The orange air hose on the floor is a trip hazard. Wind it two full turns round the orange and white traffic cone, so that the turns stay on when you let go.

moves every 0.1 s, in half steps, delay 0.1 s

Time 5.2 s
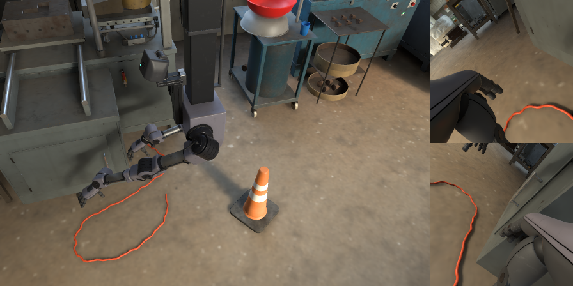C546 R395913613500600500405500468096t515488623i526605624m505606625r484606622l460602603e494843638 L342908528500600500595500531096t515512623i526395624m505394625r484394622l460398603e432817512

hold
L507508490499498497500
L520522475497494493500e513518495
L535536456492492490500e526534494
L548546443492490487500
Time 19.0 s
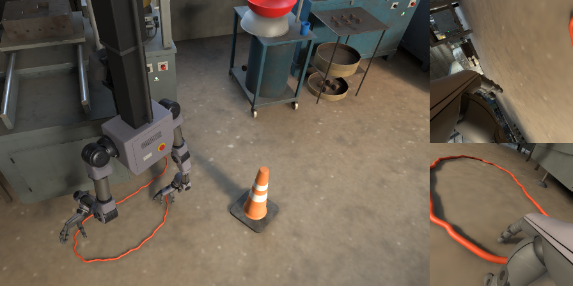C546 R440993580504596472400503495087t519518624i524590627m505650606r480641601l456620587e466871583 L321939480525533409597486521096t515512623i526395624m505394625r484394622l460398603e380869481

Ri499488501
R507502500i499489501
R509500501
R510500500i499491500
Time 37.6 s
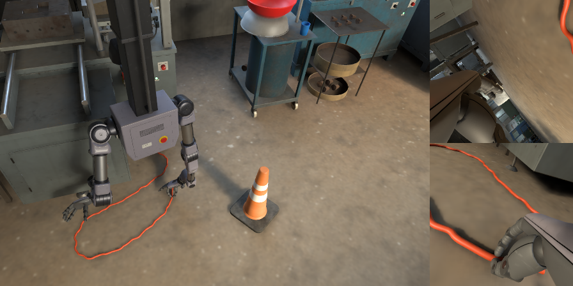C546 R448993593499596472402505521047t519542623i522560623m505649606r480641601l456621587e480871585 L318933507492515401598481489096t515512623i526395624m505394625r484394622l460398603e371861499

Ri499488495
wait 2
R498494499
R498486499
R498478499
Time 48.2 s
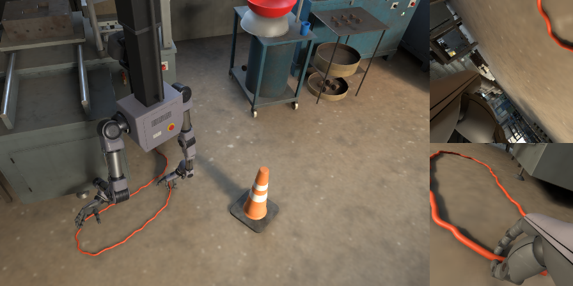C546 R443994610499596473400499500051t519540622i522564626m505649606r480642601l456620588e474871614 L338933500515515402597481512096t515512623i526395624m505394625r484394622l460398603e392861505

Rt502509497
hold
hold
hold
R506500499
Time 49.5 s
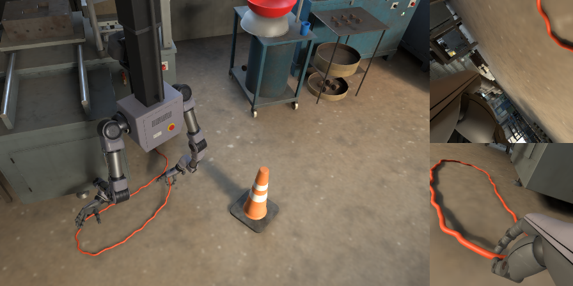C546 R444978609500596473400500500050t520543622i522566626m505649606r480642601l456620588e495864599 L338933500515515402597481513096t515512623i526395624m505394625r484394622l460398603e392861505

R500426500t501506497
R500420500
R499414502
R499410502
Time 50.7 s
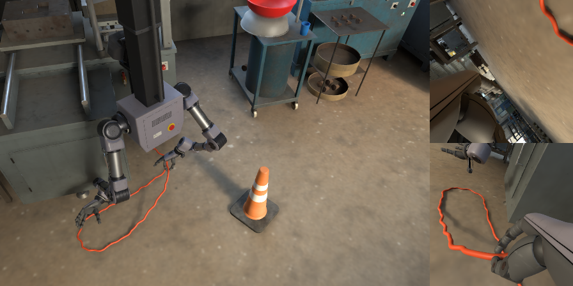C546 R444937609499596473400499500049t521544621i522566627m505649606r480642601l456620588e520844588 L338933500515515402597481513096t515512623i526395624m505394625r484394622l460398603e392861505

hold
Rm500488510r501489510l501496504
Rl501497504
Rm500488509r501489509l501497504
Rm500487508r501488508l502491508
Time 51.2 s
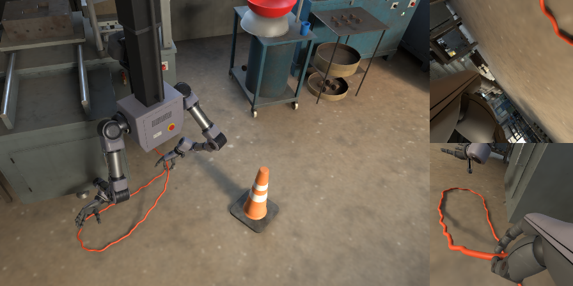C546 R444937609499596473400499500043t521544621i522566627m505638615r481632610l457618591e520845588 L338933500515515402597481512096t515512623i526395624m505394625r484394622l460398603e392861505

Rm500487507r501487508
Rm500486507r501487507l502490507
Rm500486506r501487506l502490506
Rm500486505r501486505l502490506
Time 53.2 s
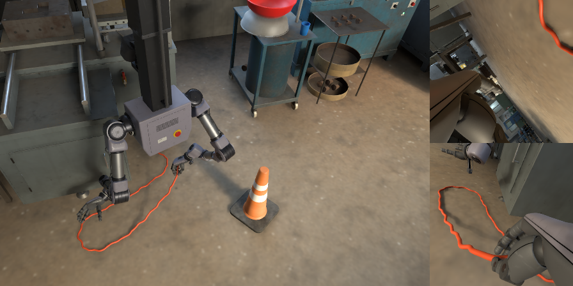C546 R463937596494596473402499519006t520543621i522565626m505563626r489544615l472548605e535845557 L338933509496515401598481494096t515512623i526395624m505394625r484394622l460398603e393861503

Rm500488494r501490492l502491494 B457493431
Rm500488494r501491491l502491494 B453492425
Rr501491491l502491493 B452492423
Rm500488494r501492491l502492493 B450492420
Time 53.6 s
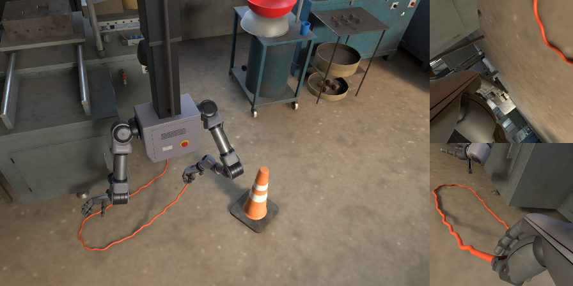C546 R482937576488596475408499540006t520543621i522565626m505562626r490532604l474536598e544845521 L342933518475515404594481472096t515512623i526395624m505394625r484394622l460398603e393861501

Rr500492490l501492493 B450492420
Rm500488494r500495492l501494493 B450492418
Rr500497494 B449492418
Rr500499495l500499496 B449492419
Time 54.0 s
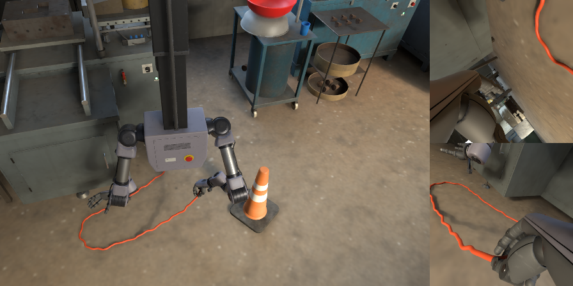C546 R497937550482596479421499561005t520543621i522564626m505562626r491523593l476527588e544845481 L347933528452515413585481450096t515512623i526395624m505394625r484394622l460398603e392861498

Rr500499495l500499497 B452493423
Rm500488494r500500496l500499497 B454493425
Rr500500496l500499496 B456493428
Rr500500496 B459493433
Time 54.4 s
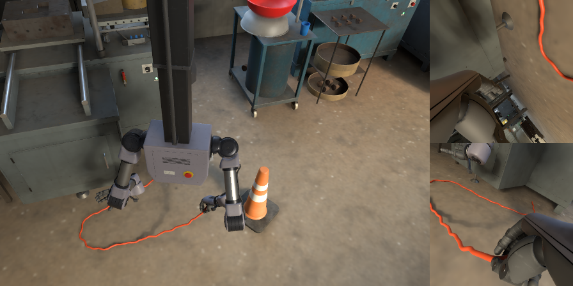C546 R505937521478596484438499578006t520542621i522564626m505561626r491523587l476525584e534845445 L354933535433515427571481432096t515512623i526395624m505394625r484394622l460398603e391861496

Rr500500496l500500497 B462493439
Rr500500496l500500497 B466493446
Rr500501496l500500497 B471494453
Rr500501496l500500497 B475495458
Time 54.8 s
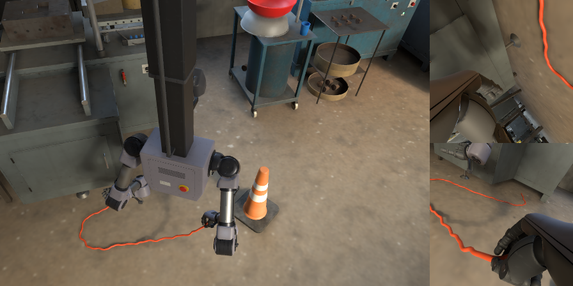C546 R507937498475596488453499588005t520542621i522564626m505561626r491523582l476525579e523845420 L360933539421515440557481420096t515512623i526395624m505394625r484394622l460398603e390861495

Rr500501496l500500497 B480496467
Rr500501496l500500497 B484497475
Rr500501496l500500497 B489498483
Rr500501496l500501497 B495499492
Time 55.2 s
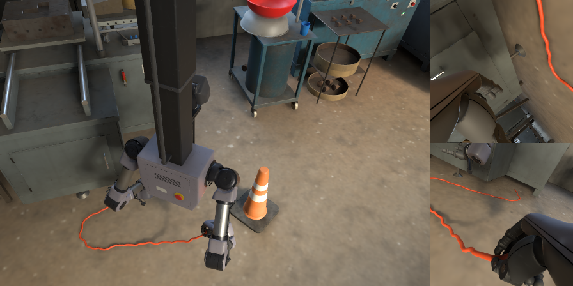C546 R505937487474596490461499592005t520542621i522564626m505561626r490524577l476525576e515845409 L364933541416515448550481415096t515512623i526395624m505394625r484394622l460398603e389861494

Rr500501496l500501497
Rr500501496l500501497
Rr500502497l500501497
Rr500502497l500501497
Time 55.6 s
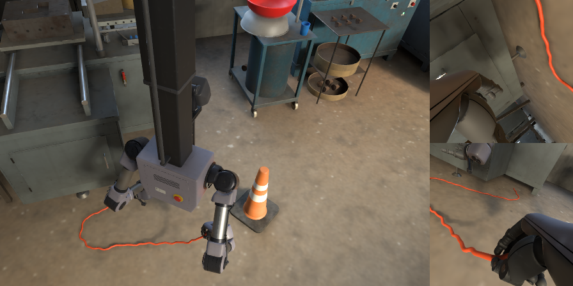C546 R505937487474596491462499592005t520542621i522564626m505561626r490526572l476526571e515845409 L364933542416515448549481415096t515512623i526395624m505394625r484394622l460398603e389861494

Rr500502497l500501497
Rr500502497l500501497
Rr500502497l500501497
Rr500502497l500501497
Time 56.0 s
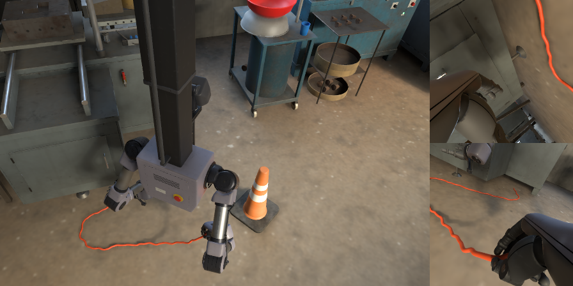C546 R505937486474596490462499592005t520542621i522564626m505561626r490529568l475527567e515845408 L364933542416515448549481415096t515512623i526395624m505394625r484394622l460398603e389861494

Rr500502497l500501497
Rr500502497l500501497
Rr500502497l500502497
R518502502499496497500r500502497l500502497
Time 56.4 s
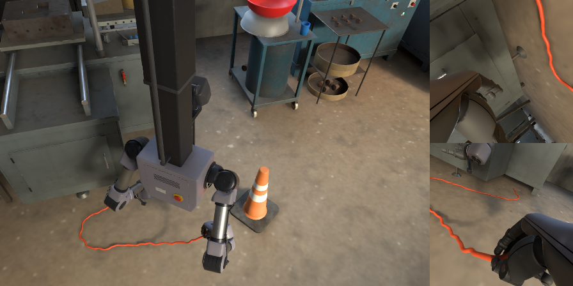C546 R505937487474596490462499592005t520542621i522564626m505561626r489532564l475529563e515845408 L364933542416515448549481415096t515512623i526395624m505394625r484394622l460398603e389861494

R542506509501490496500r500503497
R569510516500486493500l500502497
R590510520500484490500r500503498
R608508523496482488500r500503498l500502498
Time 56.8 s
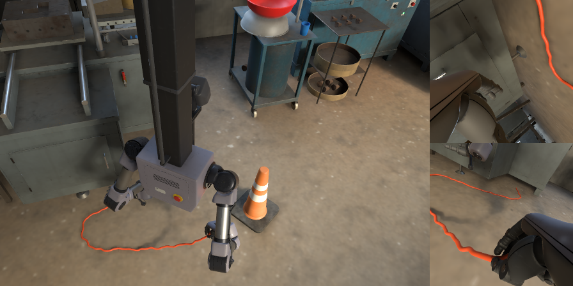C546 R516939489479597489455501589005t520542621i522564626m505561626r489535561l474531559e528848411 L364933542416515448549481415096t515512623i526395624m505394625r484394622l460398603e389861494

R623504525495482487500l500502498
R632498527493484486500r500501499
R633492528490486486500l500502498
R630484526489488488500l499502498
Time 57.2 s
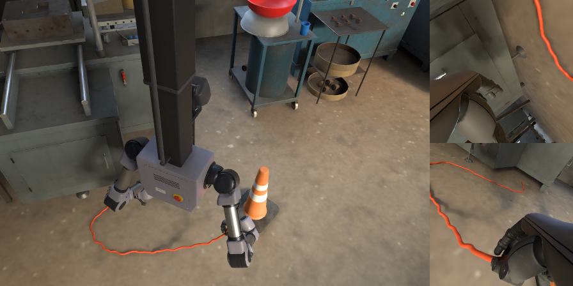C546 R543939494490598482444509582005t520542621i522564626m505561626r489537559l474533557e551850419 L364933542416515448549481415096t515512623i526395624m505394625r484394622l460398603e389861494

R631476524488492489500
R630470518484496492500l500502499
R630462516480502494500
R630456511477506499500
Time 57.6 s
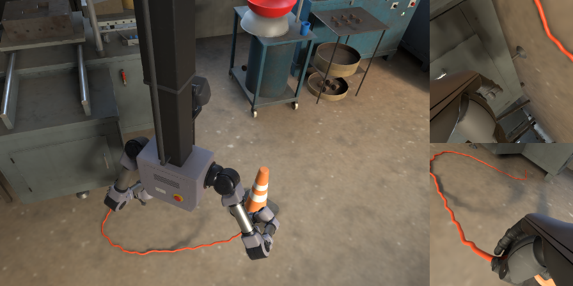C546 R572933498497596472441521578005t520542621i522564626m505561625r489537559l473536555e571847429 L364933542416515448549481415096t515512623i526395624m505394625r484394622l460398603e389861494

R626450506474512502500
R625446501471516504500
R623444494468520507500
R621440493468522505500
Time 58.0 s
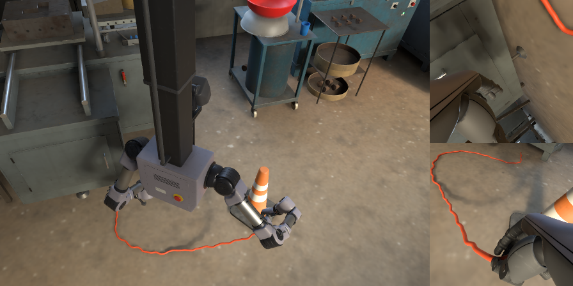C546 R599922498491588454448535578005t520542621i522564626m505561625r489537559l473536555e585842442 L364933542416515448549481415096t515512623i526395624m505394625r484394622l460398603e389861494

R621438493471522500500
R618436493475520495500
R617432492476518489500
R612426489479516488500
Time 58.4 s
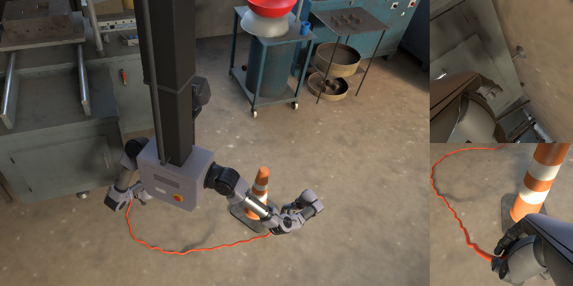C546 R625908496482578440461551577005t520542621i522564626m505561626r489537559l473536555e595836455 L364933542416515448549481415096t515512623i526395624m505394625r484394622l460398603e389861494

R607420488482514488500
R601414486486512485500
R597406486487512484500
R589400483490510486500
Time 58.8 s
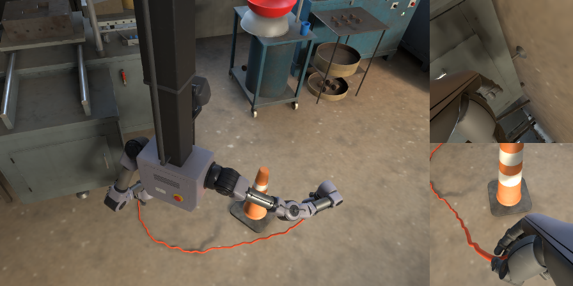C546 R648889493481572433475563574005t520542621i522564626m505561626r489537559l473536555e603824466 L364933542416515448549481415096t515512623i526395624m505394625r484394622l460398603e389861494

R581396485495506487500
R575388486500504486500
R570384489505500486500
R564382495508496484500
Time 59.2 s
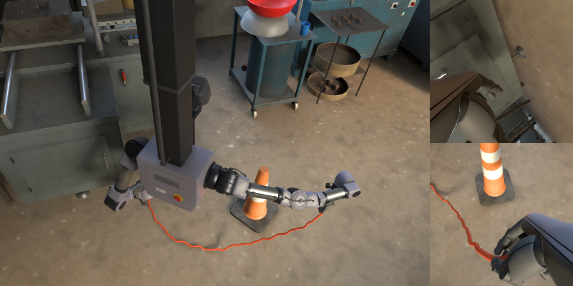C546 R665866489484572433486566574005t520542621i522564626m505561626r489537559l473536555e609809471 L364933542416515448549481415096t515512623i526395624m505394625r484394622l460398603e389861494

R559380502513492480500
R555376501517490478500
R551374503520488477500
R545374504521486476500
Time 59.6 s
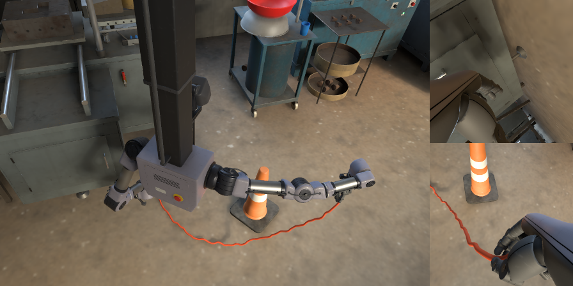C546 R678839490499581442490558581005t520542621i522564626m505561626r489537559l473536555e612795471 L364933542416515448549481415096t515512623i526395624m505394625r484394622l460398603e389861494

R540374505522484474500
R535370502525484471500
R529372500525484471500
R524368497525484471500
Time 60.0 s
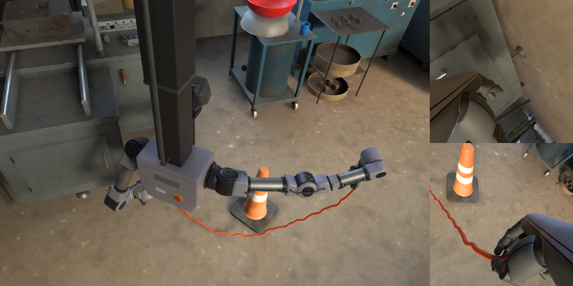C546 R687811491522588459491544589005t520542621i522564626m505561626r489537559l473536555e613785469 L364933542416515448549481415096t515512623i526395624m505394625r484394622l460398603e389861494

R518370491525486471500
R512370486524488468500
R506368480524488468500
R501368474524488468500
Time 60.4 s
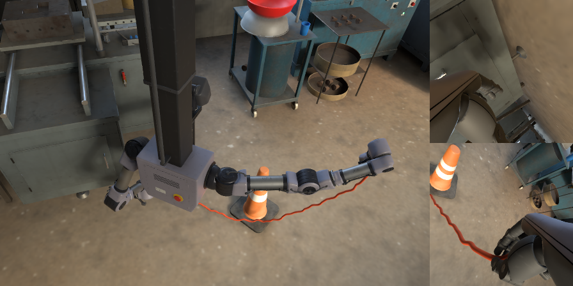C546 R691782490546586479489529595005t520542621i522563626m505561626r489537559l473536555e612775466 L364933542416515448549481415096t515512623i526395624m505394625r484394622l460398603e389861494

R497374469524490468500
R493376464524492465500
R490376457525494464500
R487380452525496464500
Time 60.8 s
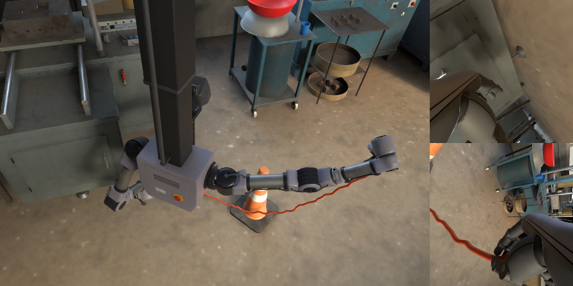C546 R691754483567574498488513598005t520542621i522563626m505561626r489537559l473536555e610768462 L364933542416515448549481415096t515512623i526395624m505394625r484394622l460398603e389861494

R484380446526498462500
R484384441526500462500
R485390437525502464500
R486392432524506461500
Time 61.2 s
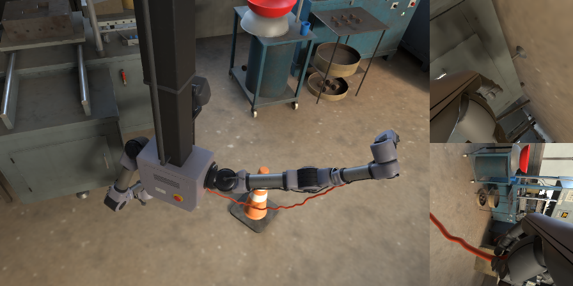C546 R688727471585552512488497599005t520542621i522563626m505561626r489537559l473536555e608761458 L364933542416515448549481415096t515512623i526395624m505394625r484394622l460398603e389861494

R487394431524508461500
R487394426527512460500
R492396427529516461500
R496394432529520461500
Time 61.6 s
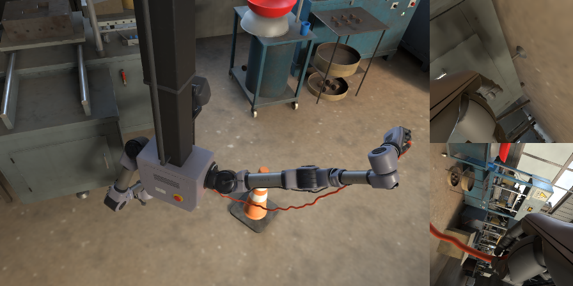C546 R686703455596523513491481598005t520542621i522563626m505561626r489537559l473536555e605755454 L364933542416515448549481415096t515512623i526395624m505394625r484394622l460398603e389861494

R502390441527522460500
R515392471525524464500
R525398512521526469500
R536420561514522476500
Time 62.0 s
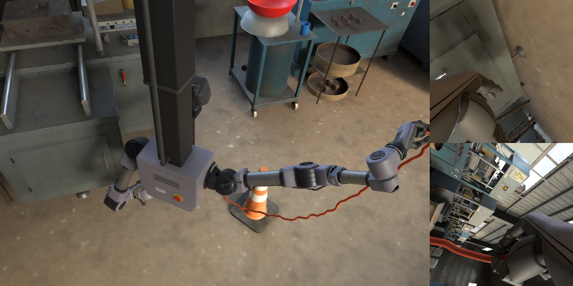C546 R687679446600495499499463593005t520542621i522562626m505561626r489537559l473536555e602747455 L364933542416515448549481415096t515512623i526395624m505394625r484394622l460398603e389861494

R544446602506514485500
R542472623498508492500
R538488632496506495500
R534502635495504497500
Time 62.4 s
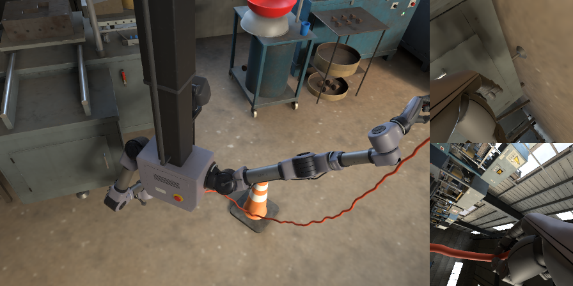C546 R696668467598486489504460591005t520542621i522562626m505561626r489537559l473536555e602744465 L364933542416515448549481415096t515512623i526395624m505394625r484394622l460398603e389861494

R528510637492502497500
R518510594
R506506541
R501500506
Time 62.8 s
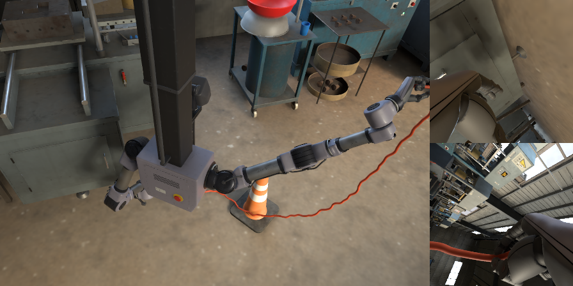C546 R701669490598485488506463593005t520542621i522562626m505561626r489537559l473536555e602745474 L364933542416515448549481415096t515512623i526395624m505394625r484394622l460398603e389861494

hold
hold
hold
R500500500
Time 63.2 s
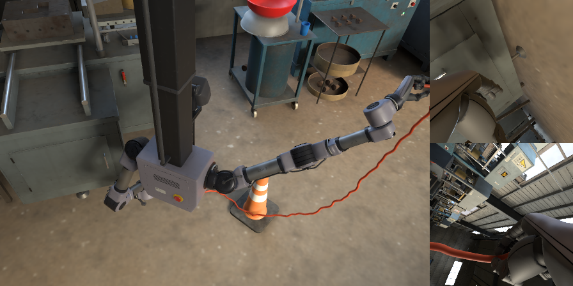C546 R701669490598485488505463593005t520542621i522562626m505561626r489537559l473536555e602744474 L364933542416515448549481415096t515512623i526395624m505394625r484394622l460398603e389861494

hold
hold
hold
hold
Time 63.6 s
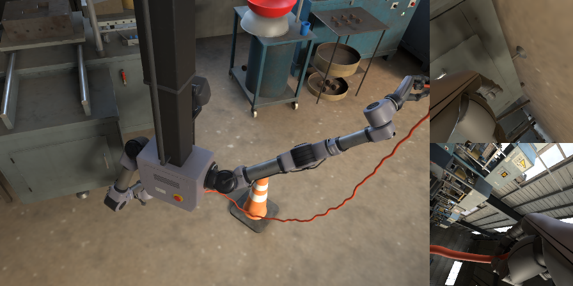C546 R701669490598485488505463593005t520542621i522562626m505561626r489537559l473536555e602744474 L364933542416515448549481415096t515512623i526395624m505394625r484394622l460398603e389861494

hold
hold
hold
hold
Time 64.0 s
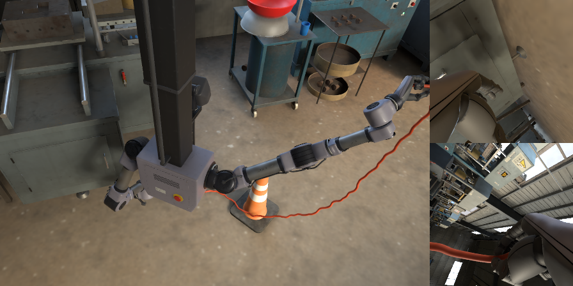C546 R701669490598485488505463593005t520542621i522562626m505561626r489537559l473536555e602744474 L364933542416515448549481415096t515512623i526395624m505394625r484394622l460398603e389861494

hold
hold
hold
hold
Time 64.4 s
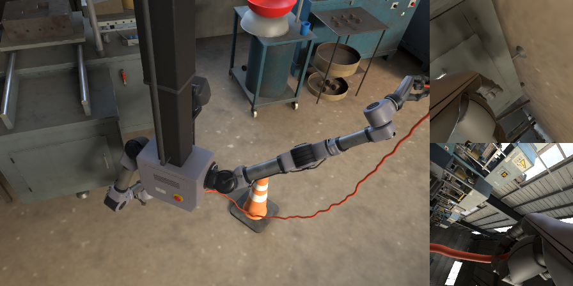C546 R701669490598485488505463593005t520542621i522562626m505561626r489537559l473536555e602744474 L364933542416515448549481415096t515512623i526395624m505394625r484394622l460398603e389861494

hold
hold
R503508556497498498500
R506516613494496498500
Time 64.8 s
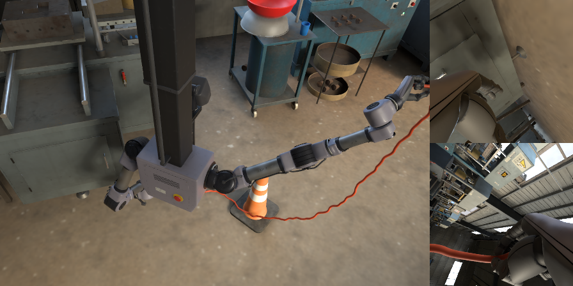C546 R701669491598484488505463593005t520542621i522562626m505561626r489537559l473536555e602745475 L364933542416515448549481415096t515512623i526395624m505394625r484394622l460398603e389861494

R502520639494496498500
R496520638497496498500
R488522635497494498500
R481520627497492498500
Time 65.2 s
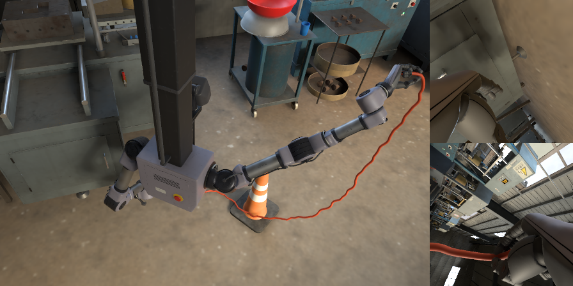C546 R701674521598483492502467594005t520542621i522562626m505561626r489537559l473536555e601747488 L364933542416515448549481415096t515512623i526395624m505394625r484394622l460398603e389861494

R472520626497492498500
R465522626498490499500
R459524624500486500500
R456526622499482502500
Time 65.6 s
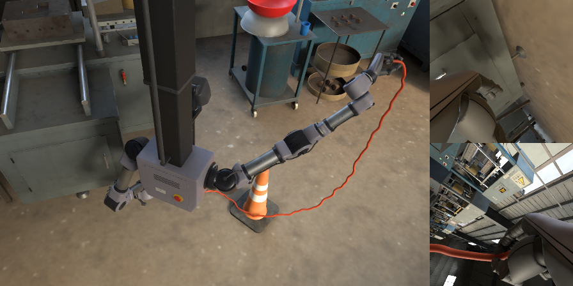C546 R694679549598482500495469595005t520542621i522562626m505561626r489537559l473536555e599750501 L364933542416515448549481415096t515512623i526395624m505394625r484394622l460398603e389861494

R455534617498482506500
R452540617498480511500
R451544612497480512500
R449548611495480514500
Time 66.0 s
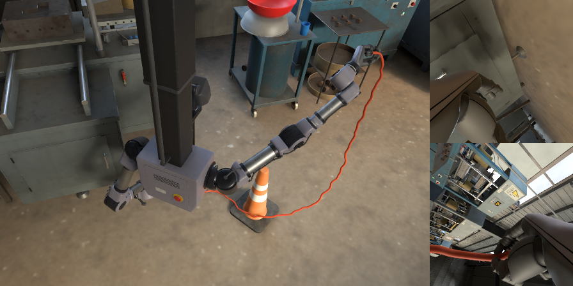C546 R684687575598488513483469594005t520542621i522562626m505561626r489537559l473536555e595753510 L364933542416515448549481415096t515512623i526395624m505394625r484394622l460398603e389861494

R443552609494478515500
R438550603494478515500
R431550598493478517500
R427548593493476517500
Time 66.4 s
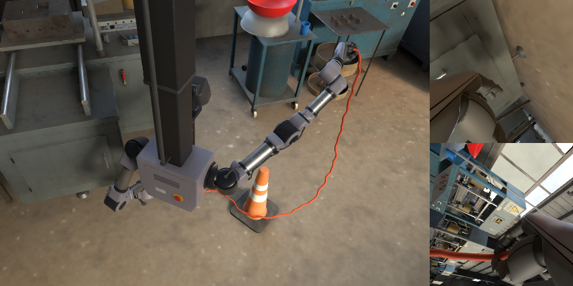C546 R671699600596501529472471591005t520542621i522562626m505561625r489537559l473536555e591755519 L364933542416515448549481415096t515512623i526395624m505394625r484394622l460398603e389861494

R419544590492476516500
R414538584491478513500m500488494
R403536582489476512500
R401534575490476510500
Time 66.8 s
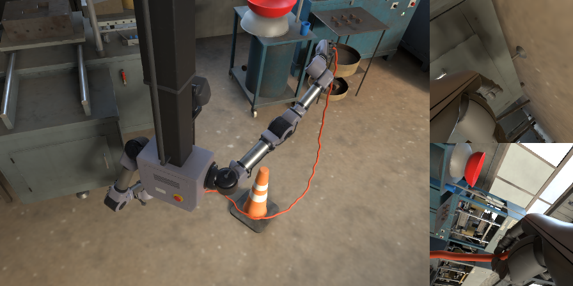C546 R652709620588514545460473588005t520542621i522562626m505561625r489537559l473536555e585757527 L364933542416515448549481415096t515512623i526395624m505394625r484394622l460398603e389861494

R396530567492476512500
R389532565492474512500
R384530557492472512500
R381532550492472512500
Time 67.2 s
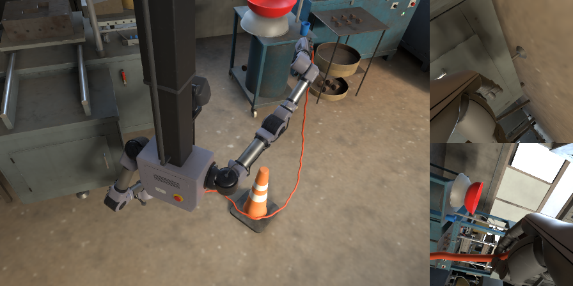C546 R628716635577524559446474580005t520542621i522562626m505561625r489537559l473536555e578762535 L364933542416515448549481415096t515512623i526395624m505394625r484394622l460398603e389861494

R380530542494470513500
R382532531494470513500
R380534520495468514500
R381534511496466517500
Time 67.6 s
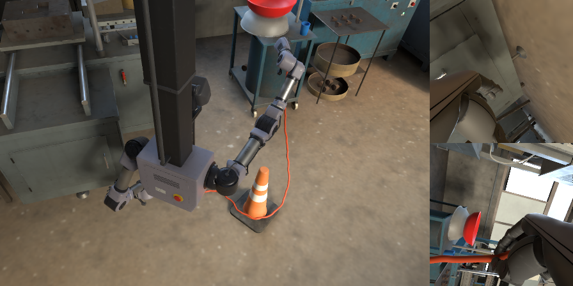C546 R601723644560534573432472568005t520542621i522562626m505561625r489537559l473536555e572770542 L364933542416515448549481415096t515512623i526395624m505394625r484394622l460398603e389861494

R377536499496464517500m500488494
R378538487496462517500
R384540475498462518500
R385538463498462518500
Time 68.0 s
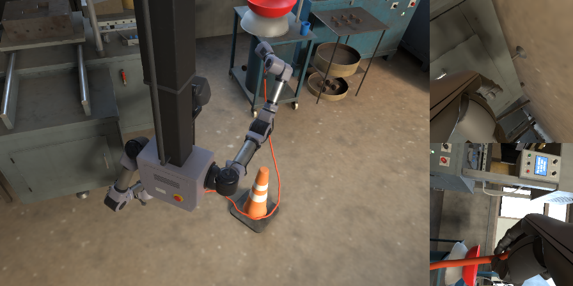C546 R573732643534541584420465549004t520542621i522562626m505561625r489537559l473536555e567783546 L364933542416515448549481415096t515512623i526395624m505394625r484394622l460398603e389861494

R391540450499462516500
R395540441500462514500
R403540429501462513500
R410538419501464513500
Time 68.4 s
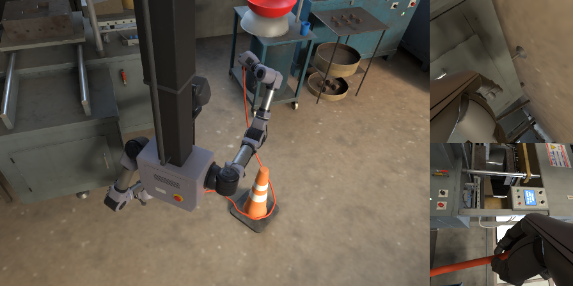C546 R548741632505544590414456526004t520542621i522562626m505561625r489537559l473536555e563800547 L364933542416515448549481415096t515512623i526395624m505394625r484394622l460398603e389861494

R420536407502464511500m500488494
R430534397503464509500
R441534387503466509500
R452532383504468508500
